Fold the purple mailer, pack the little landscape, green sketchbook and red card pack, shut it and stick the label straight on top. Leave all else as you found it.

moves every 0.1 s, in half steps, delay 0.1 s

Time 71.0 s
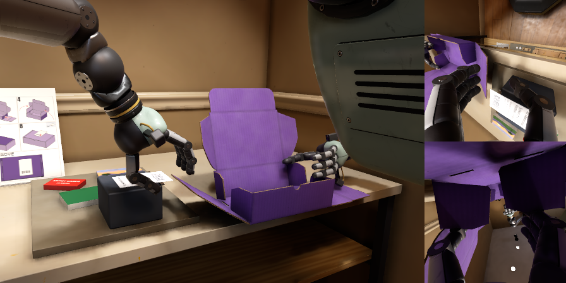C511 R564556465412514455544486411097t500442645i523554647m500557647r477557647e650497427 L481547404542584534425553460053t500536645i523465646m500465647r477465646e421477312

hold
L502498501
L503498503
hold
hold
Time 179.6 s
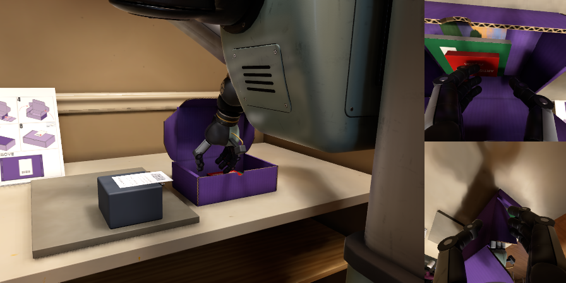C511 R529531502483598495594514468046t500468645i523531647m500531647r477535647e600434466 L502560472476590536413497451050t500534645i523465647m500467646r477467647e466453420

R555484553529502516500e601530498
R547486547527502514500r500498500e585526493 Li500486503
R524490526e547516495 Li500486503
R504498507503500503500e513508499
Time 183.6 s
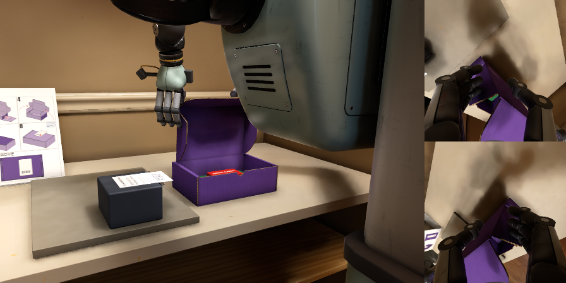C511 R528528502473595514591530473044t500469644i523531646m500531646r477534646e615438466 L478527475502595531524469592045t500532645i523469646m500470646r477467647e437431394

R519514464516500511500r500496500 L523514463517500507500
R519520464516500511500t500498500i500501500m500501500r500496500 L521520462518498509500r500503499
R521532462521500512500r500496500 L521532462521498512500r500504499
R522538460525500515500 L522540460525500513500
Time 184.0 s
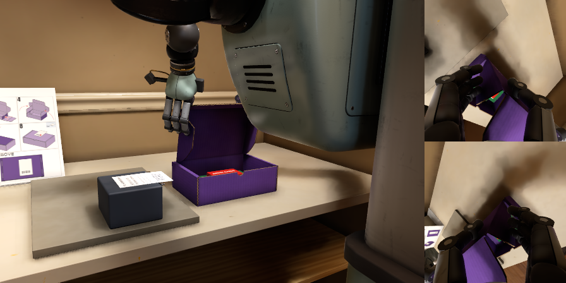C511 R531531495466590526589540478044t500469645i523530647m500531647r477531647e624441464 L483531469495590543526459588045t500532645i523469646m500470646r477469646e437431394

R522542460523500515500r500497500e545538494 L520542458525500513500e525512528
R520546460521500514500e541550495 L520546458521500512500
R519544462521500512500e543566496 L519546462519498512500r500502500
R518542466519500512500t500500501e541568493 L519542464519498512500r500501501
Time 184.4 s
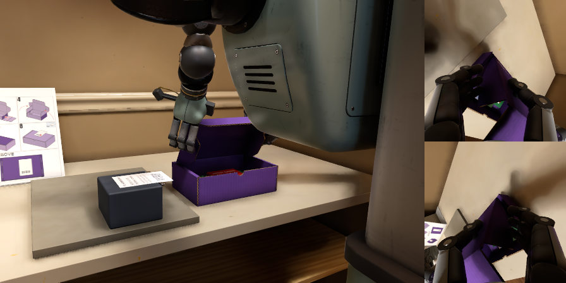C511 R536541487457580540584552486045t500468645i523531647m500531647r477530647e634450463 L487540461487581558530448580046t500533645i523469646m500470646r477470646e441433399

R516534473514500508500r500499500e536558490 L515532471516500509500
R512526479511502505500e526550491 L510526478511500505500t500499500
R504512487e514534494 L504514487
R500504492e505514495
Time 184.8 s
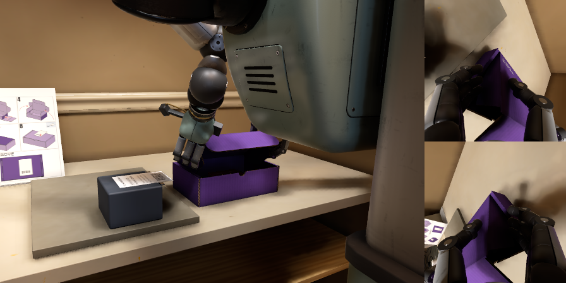C511 R539547482453573549581558491047t500466646i523531647m500531647r477530647e642462461 L490547456483573566533441574046t500533645i523469646m500470646r477469647e451438408

Re501502498 L499500498t500498500
Rt500502499
hold
hold
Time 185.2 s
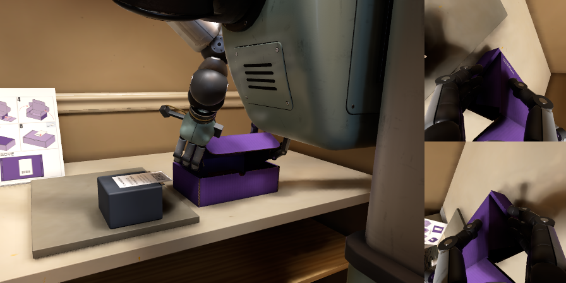C511 R539547482453573549581558491046t500467645i523531647m500531647r477531647e643464461 L490547456483573566533441574046t500533645i523469646m500470646r477469647e453438410

R524480519484516499500t500500499i500502500m500502500r500501499 Lr500503499
R548460537466534496500 Lt500497500
R544444519458544494500t500499500
R527442485459544492500r500501500e460432509
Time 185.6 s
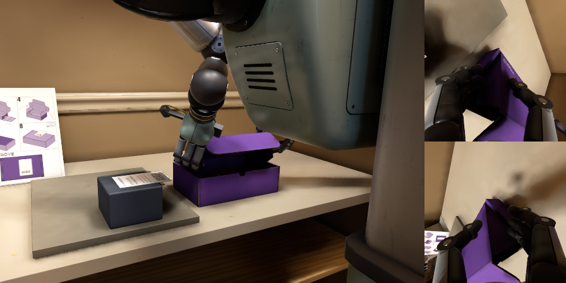C511 R545543486461581543578554470047t500467644i523532647m500532647r477531646e645460459 L490547456482573566533441574046t500533645i523469646m500470646r477469647e453438410

R514442450459544492500
R506446429461544491500 Lt500497500
R476460431463542491500r500501500
R440478441465538492500
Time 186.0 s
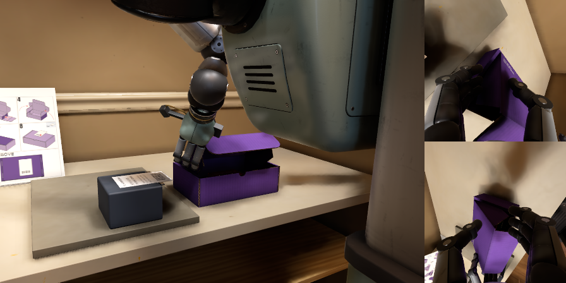C511 R548532475476593527565536433048t500466645i523532647m500533647r477532646e637447461 L490547456482573566533441574046t500533645i523469646m500470646r477469647e452439409

R412492446471530494500e380468532
R401502445478522496500e378478525 Lt500496500
R410526445488512499500e388496520
R423546451t500501500i500498500m500498500r500499500 L494496498498498499500t500498499i500498500m500498500r500500499
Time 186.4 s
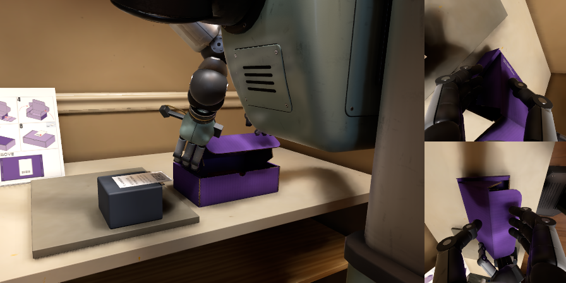C511 R530531464483598512550519415048t500466645i523532647m500533647r477532646e613440467 L490547456483573566533441574046t500533645i523469646m500470646r477470647e453439409

R454536470t500502500i500499500m500499500 L464476502487486486500
R482512489499500502500t500507499i500496500m500497500r500497500 L438456513475472470500t500499499r500500499
Rt500506499i500497499 L439460553472466461500t500501500
Rt500506499m500497499 L452482594470466460500t500503500r500499500
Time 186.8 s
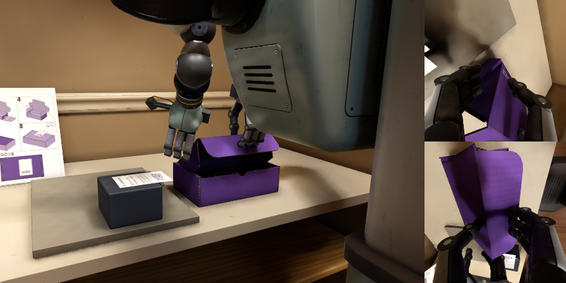C511 R521537459483598512549518415045t500468645i523531647m500531647r477531646e599442469 L481541458485583554514448584046t500531645i523468646m500468646r477469646e441435400

Rt500505499i500497499m500497499r500498500 L467498615468466460500r500498501e496534515
Rt500505499i500497500r500498500 L482506620468464460500e523542542
R504500499 L503524605471466463500e546556563
Rt500502500 L519542593474468466500e566564573
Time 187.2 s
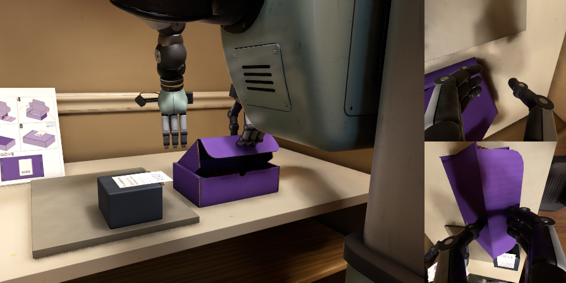C511 R521537459483598511549518415039t500471644i523529646m500528646r477529646e599442469 L475542482501595531477470593048t500534645i523468646m500468646r477467646e437441400

Ri500498500 L529552579477472471500
Rt500501500i500499500 L538558565479474473500
R502502499504500501500t500500501 L543564554481476474500
R502510499518500509500m500501500r500501500 L552578544490484485500
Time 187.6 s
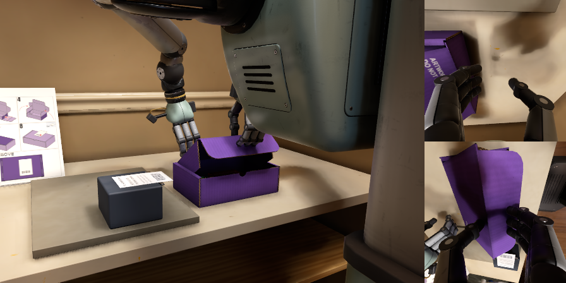C511 R521537459483598512549519415039t500471644i523528646m500528646r477528646e600442469 L483555498519597514454496589048t500534645i523468646m500468646r477467647e452456415

R502518499532500518500m500501501 L557586533
R501520498534500520500 L547562511502500501500
R498520501529500516500 L526528495
R493520504521500512500 L509506492
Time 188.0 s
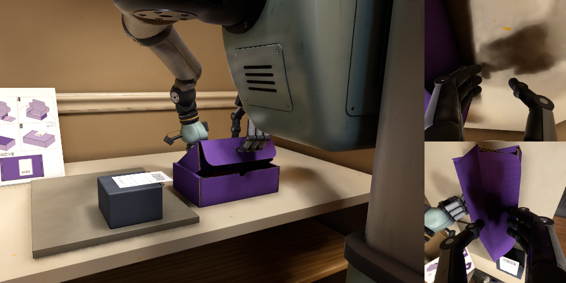C511 R522541459472591531545541421040t500471645i523529646m500529646r477529646e599444470 L494570503523597512451501587048t500534645i523468646m500468646r477467647e469473422

R489518509512500508500i500500501
R490518514503500503500t500499500
R489516516496500499500i500499500
R493510510
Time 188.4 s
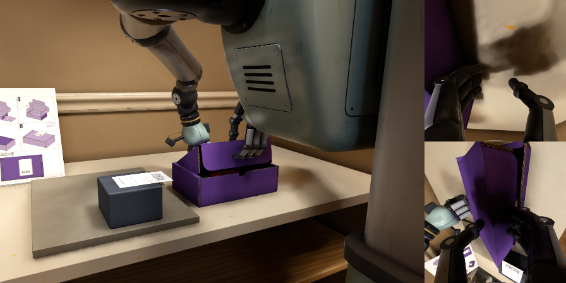C511 R520545461469587537544548424041t500471645i523530647m500529647r477529646e596447471 L494571503522597513450500587048t500534645i523468646m500468646r477467647e469473422

hold
R498500501500500500500
hold
hold
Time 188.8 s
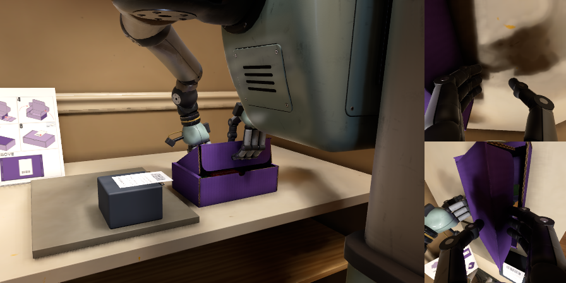C511 R519545462469588536544546423041t500470645i523530646m500529647r477529646e597448471 L494571503522597513450500587048t500534645i523468646m500468646r477468647e469473422

R496510499507500504500 Lm500499500
R495518496513500506500 Lm500499501
R495520495509500505500t500498500i500501501m500501500r500501501 Lm500498501
R495516496501500502500t500497500
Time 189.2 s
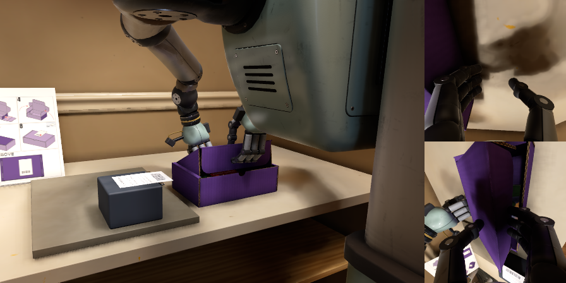C511 R519548462467586540543551426042t500470645i523530646m500529647r477529646e595450471 L494570503523597512451500587049t500534645i523468646m500468647r477468647e469473422

R497510497498500499500m500501500
R498504499r500501500
hold
R499498498 Lm500500499
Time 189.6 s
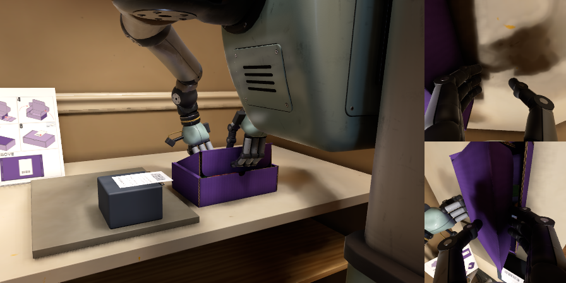C511 R519549462467586539543551425046t500467645i523532647m500531647r477531647e594452472 L494570503523597512451500587050t500534645i523468646m500467647r477468647e469473422

Ri500499500 L499498496500500500500
Ri500499499r500499500
Ri500498499
Rt500501499 Li500499501m500499500
Rm500499500
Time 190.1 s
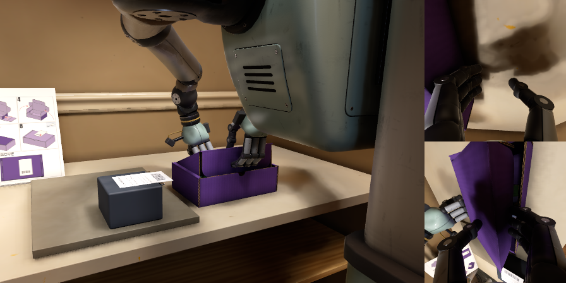C511 R519549462467586539543550425047t500467645i523532647m500531647r477531647e594452472 L494571503523597512451501587048t500534645i523468646m500468646r477468647e469473422

R498502501493500496500i500497500
R495504503484500491500t500499500i500499500m500501500r500501500 Li500501500
R499502498468500482500r500501499 L493466502499498504500m500498500
R503498490452500472500r500501499 L485420510498494506500
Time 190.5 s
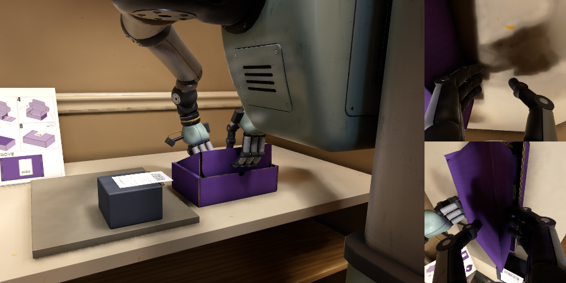C511 R519550462472590532545542421048t500466644i523533647m500532647r477532647e595452472 L494570503522597512450501587048t500534645i523467647m500469646r477468647e469473422

R504498485448500471500 L469396499498492508500
R506506481451500474500 L456402473493494509500m500500501
R506516481459500478500t500503500i500501500 L441416452493494509500m500501500
R504520487464500479500 L430428438493494509500m500501500
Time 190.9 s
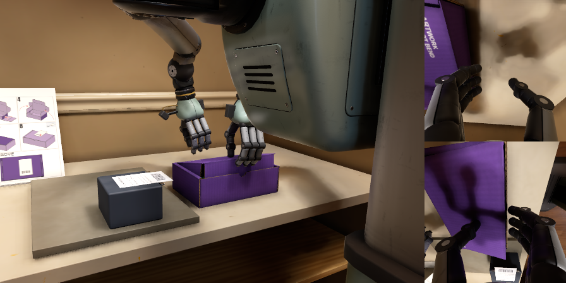C511 R521551459491600498550503413052t500463645i523531647m500533647r477532646e595452472 L487550501516598510446500584050t500534645i523467647m500467647r477468647e466460421

R503522490475500485500t500504500e468516501 L425452429494494507500
R502522492t500504500e479512500 L421472421493494509500
R502516492 L425486414493492509500
Ri500499500m500499500 L433494408493492509500
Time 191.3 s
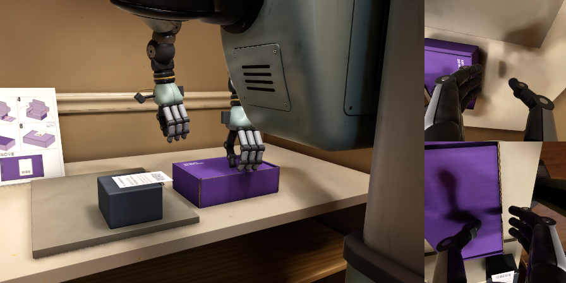C511 R521555457499599485549487414049t500466645i523532647m500533647r477532646e590455472 L470541485509599507442500581049t500534645i523467647m500467647r477468647e449448411

R508476500502500499500t500504500i500496500m500496500r500497500 L438498405491494508500
R517432507507498498500t500505500i500495500m500495500r500493500 L441500402491494508500e443480444
R526416532511498499500t500505500i500495500m500495500r500496500e530440488 L448498400493494509500
R541428560513500499500t500505500i500495500m500495500r500496500e538430482 L451496394493494509500
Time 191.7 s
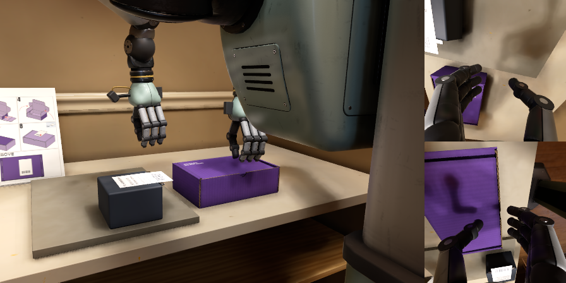C511 R523546459499599489550490414042t500469645i523529647m500529647r477529646e592451471 L456541465503600502438500578049t500534645i523467647m500467647r477468647e433444398

R548452578511500499500t500505500i500495500m500495500r500496500e540448484 L467498426
R547468588510500501500t500504500m500496500e536474490 L487500471498498501500
R549484597508500500500t500501500i500499500m500499500r500500501e533492495
R549490597508500500500t500507498i500496499m500496499r500497500e526498497
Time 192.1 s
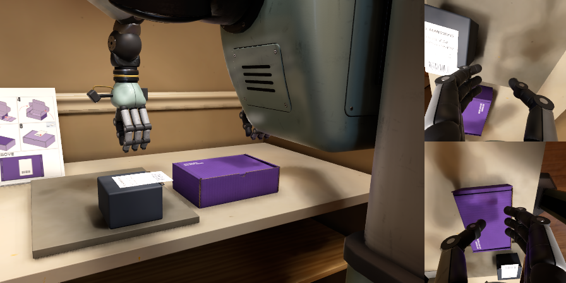C511 R533537477499600497550497413032t500474645i523524647m500524647r477525646e601440468 L450541452500600500436500577049t500534645i523467647m500467647r477468647e425442387

R536494564506500500500t500501500i500499500m500499500r500499500
R514496523t500503500i500498500m500498500r500498500 L501496496
R502496501502500499500t500498501i500501500m500501500
Ri500501500
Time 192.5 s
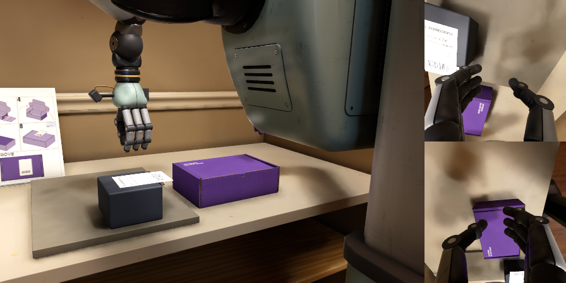C511 R539536488500600499550500413028t500477644i523522646m500522646r477524646e606439468 L450540453500600500436500577049t500534645i523467647m500467647r477468647e425442388

Rt500499500
Lt500504502i500494501m500497501r500494501
Lt500515504i500479502m500485503r500476502
Lt500527504i500451495m500471503r500454497
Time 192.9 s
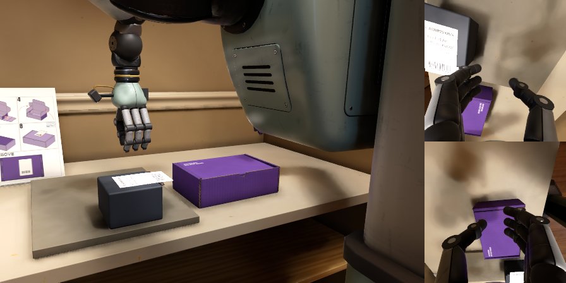C511 R539536488500600500550500413030t500476645i523523646m500523646r477523647e606439468 L450540453500600500436500577052t500536645i523465648m500466647r477465647e425442388

Lt500536499i500441485m500464499r500445487
Li500458486m500472497r500459486
Li500478488r500475487
Lt500510497i500490492r500485490
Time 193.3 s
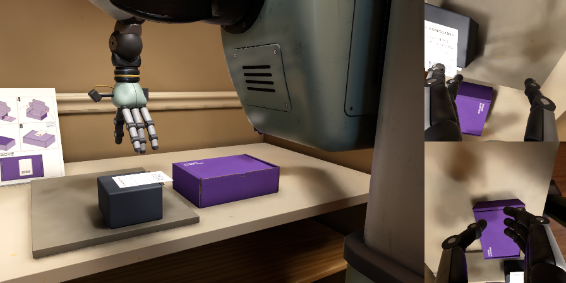C511 R539536488500600500550500413030t500476645i523523646m500523646r477523647e606439468 L450540452500600500436500577122t500569647i523407637m500429648r477409638e425442388

Li500492493r500491493
R501500498 Lt500501499i500494495m500500499
R475506493505500504500 L507492491502488499500t500492500m500504500
R441516489514498508500 L514480481505470495500t500489500m500507500
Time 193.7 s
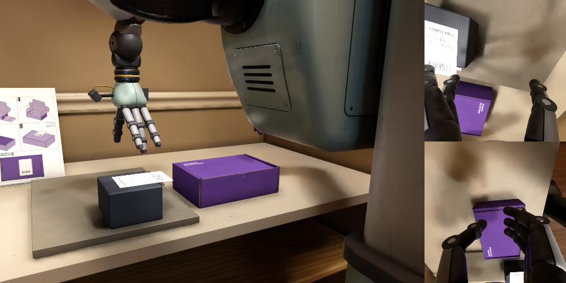C511 R539536488500600500550501413030t500476645i523523646m500523646r477523647e606439468 L450540452500600500435500576126t500574645i523398630m500427647r477398630e425442388

R426530483519498512500 L517476476508460494500t500489500m500509500
R427544479523500513500 L518476474509456492500t500491499m500510499
R445560480519500512500 L520478474509456492500t500493499m500511499
R464574481510498507500e457540511 L522480475508456494500t500494500m500511500
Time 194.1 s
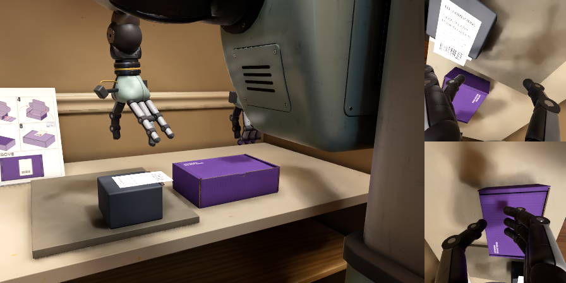C511 R523544485492599515550517415030t500476645i523523646m500523646r477523647e598443469 L454536448504600507415500553105t500561645i523397629m500439647r477397629e420442381

R482564489505500504500 L524484476508458494500t500495500m500511500
R495540496 L524486476508458494500t500495500m500511500
R503520497 L522490473507456491500t500493500m500511500e488504476
R504510499m500500501 L522492473509456492500t500492499m500511500
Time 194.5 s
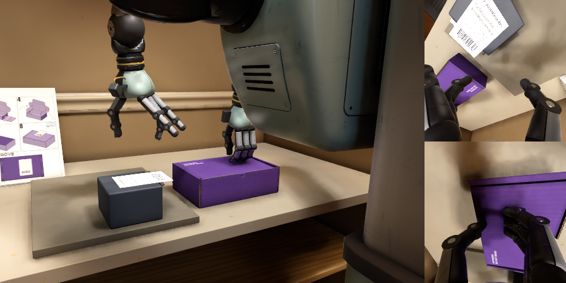C511 R519555484490598518549521416029t500476645i523522646m500522646r477522646e592450471 L459532443505599515403502523086t500555645i523397629m500452646r477397629e416443374

R510510507i500501501m500501501 L524496474506460502500t500492499m500512500
R520510518i500502502 L529500473502464513500t500492500m500512500e521476527
R532510528i500502502m500502502r500503502 L534502470500468523500t500492500m500512500e549446554
R537510529i500503502m500503502 L537504465498470530500t500491500m500512500e579428574
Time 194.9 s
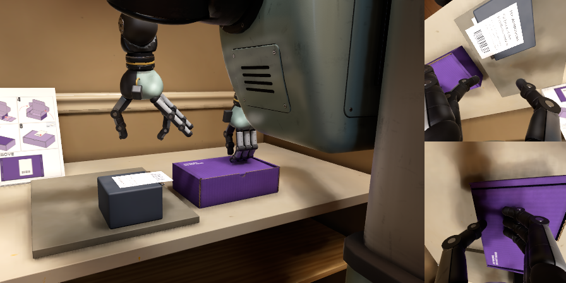C511 R521555485489598518549521416028t500476645i523521646m500521646r477521646e593450471 L464532437496598520400497494065t500547645i523397629m500465647r477397629e416441373

R539510530i500504502 L538506463496470534500t500491500m500505500e605418584
R538510527i500505502m500504502r500504502 L535508464496470534500t500491500m500505500e627424586
R533480522495500496500 L532510470496470534500t500490500e642436584
R527438516488500490500i500505502m500505502 L528512475496470534500t500488500e652456579
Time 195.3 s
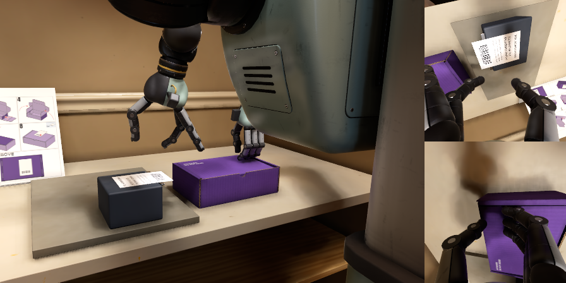C511 R527555491489598517549520415029t500476645i523521647m500522647r477522647e599450471 L471534429468594514408473473047t500538645i523397629m500473647r477397629e438425390

R536414512484500489500m500501500r500501500 L525516486494474536500t500495499m500508498e655482576
R560422509484498489500i500499499m500499499r500499499 L522520496494482536500t500499500m500501500e655504567
R582442513484500491500i500498499 L522530504491492539500t500499500m500499500e658532566
R592462514486500492500r500499499 L526538510490500541500t500498500m500498500e641572565
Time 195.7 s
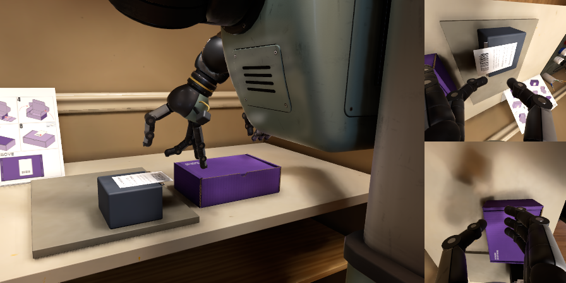C511 R538539494497600506551507414031t500476645i523525647m500524647r477524647e604442469 L475538427443582503424449460036t500531645i523397629m500478646r477397629e471420406

R568480511491500495500 L523532509492502529500t500489498i500502502m500514496r500502501e591570547
R526492503497500497500 L510514503497502512500t500499500i500500499m500499500r500500499
Lt500499500m500496501r500499499
Lt500501501m500492502
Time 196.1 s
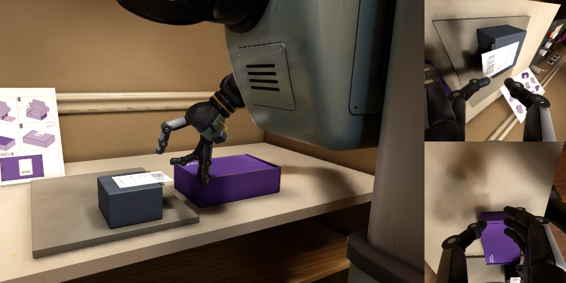C511 R549536496499600500551500414030t500476645i523524647m500523647r477523647e613440467 L479543429429571500434434463027t500526644i523399631m500481645r477399630e492431415

L499498496500500500500i500496496
L502498499i500496496
R504498499 Li500496496
R504498499 Li500496496
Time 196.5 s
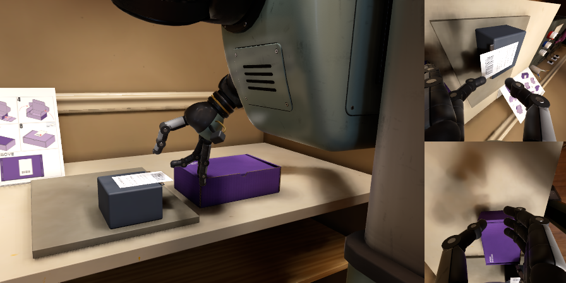C511 R549536496500600500551500414030t500476645i523524647m500523647r477523647e613440467 L479543429429571500434434464034t500527645i523401632m500476646r477397629e492431415

Li500496496
Li500496496
hold
hold
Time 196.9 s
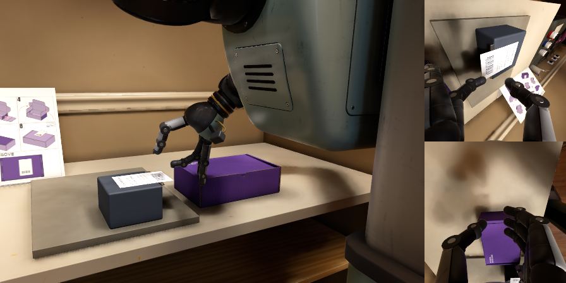C511 R550536496500600500551500414030t500476645i523524647m500523647r477523647e613440467 L478543429429571500434434464034t500527645i523401632m500476646r477397629e492431415

L464496517492488485500
L431496537483476472500i500496496
L421508550482476468500
L435524554484480470500
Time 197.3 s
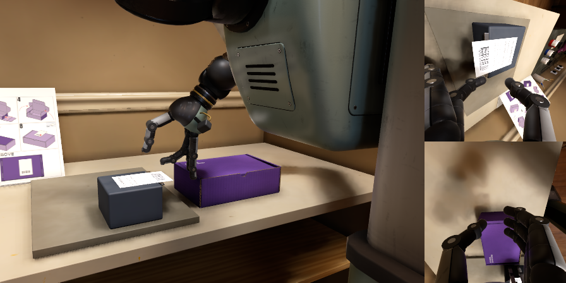C511 R550536496500600500551500414030t500476645i523524647m500523647r477523647e613440467 L469543434440579486430440461034t500527645i523401633m500476646r477397629e480429414

L458546544487484480500i500496496
L480562532493490488500
L508546523498496493500e515542521
L529514521i500496496e533520516
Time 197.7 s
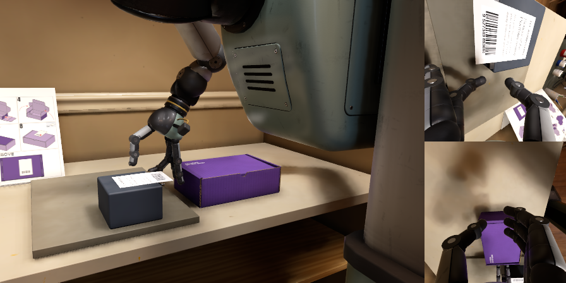C511 R550536496500600500551500414030t500476645i523524647m500523647r477523647e613440467 L462554443454585473426447458034t500527645i523402633m500476646r477397629e469438416

L540498520
L542498520
L540500520
L535500514502500501500i500496496
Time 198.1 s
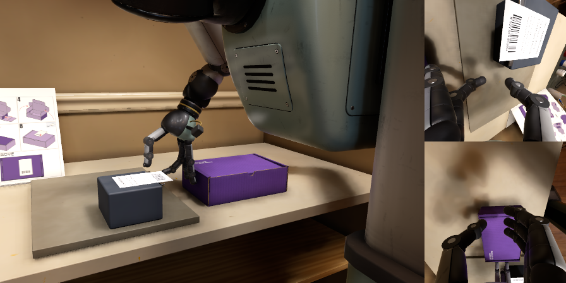C511 R550536496500600500551500414030t500476645i523524647m500523647r477523647e613440467 L470554448454585474426447458034t500527645i523402633m500476646r477398630e476441419

L518496482506506508500
L501492446510514515500
L505488431514518523500
L522484431518520526500i500494494e547482497
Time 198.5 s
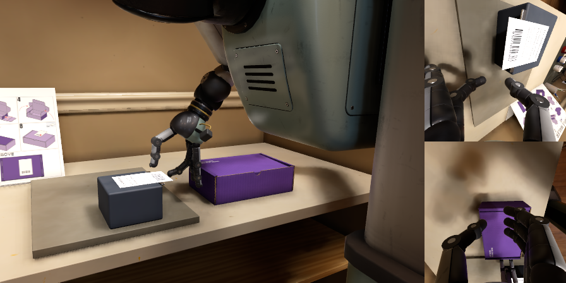C511 R550536496500600500551500414030t500476645i523524647m500523647r477523647e613440467 L473553443446582481428443460034t500527645i523402633m500476646r477397629e480440419

L531484434515522527500e566488500
L529482442514520525500e568498501
L519490464508510515500i500496496
hold
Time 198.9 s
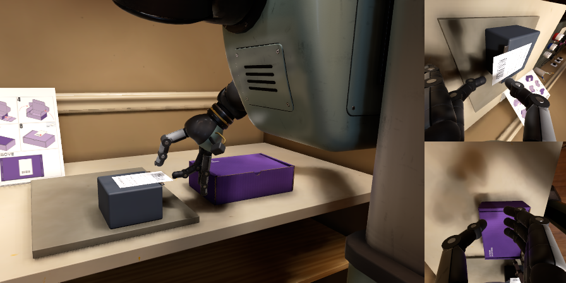C511 R550536496500600500551500414030t500476645i523524647m500523647r477523647e613440467 L480550431430572499434435464034t500527645i523401632m500476646r477397629e491437418

L497500497500500500500
hold
hold
Li500496496
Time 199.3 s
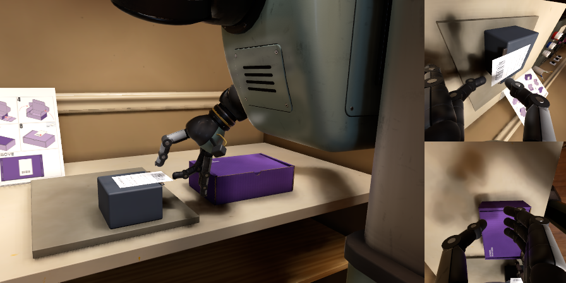C511 R549536496500600500551500414030t500476645i523524647m500523647r477523647e613440467 L479550430430571500434434463034t500527645i523402633m500476646r477397629e493438418

hold
L499498496
L499498496
L499498496i500496496
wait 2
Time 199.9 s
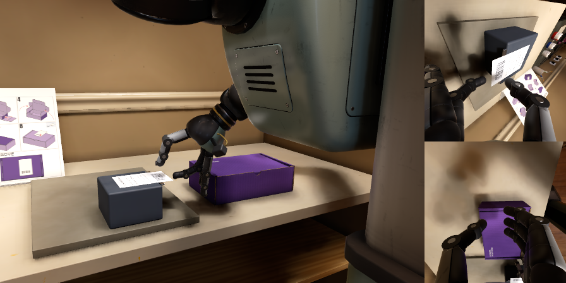C511 R550536496500600500551500414030t500476645i523524647m500523647r477523647e613440467 L480550430430571500434434463034t500527645i523402633m500476646r477397629e493437418

hold
L493508494i500496496
L489518488i500494494
L484514485
L479504486
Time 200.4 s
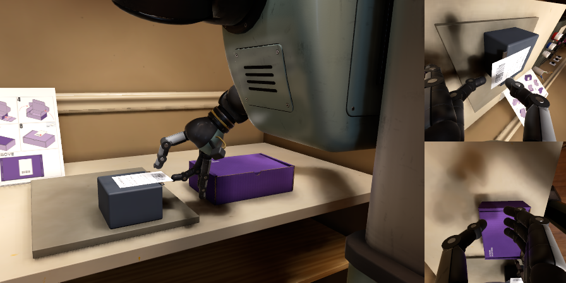C511 R550536496500600500551500414030t500476645i523524647m500523647r477523647e613440467 L478552429429571500434434463034t500527645i523402633m500476646r477397629e493439419

L477498485i500496496
L479498486t500498500m500501500
L488500490t500495500m500504500
L499502498
